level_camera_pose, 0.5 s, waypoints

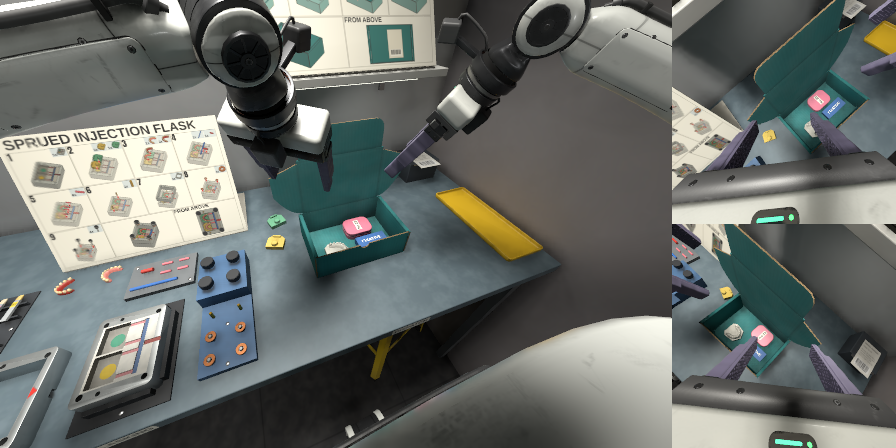R 144 228 441, -38 84 38, 58 -10 81, 97. L -68 229 365, 5 84 54, 97 10 -24, 97. Base. Head -22 44. Camera 1254, 0 69 72, 100 0 0
R536557360462584538558490581097 L483557341505584554597510476097 B500500500 E500500

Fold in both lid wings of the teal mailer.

R532559371 L479559352504584554596511475097
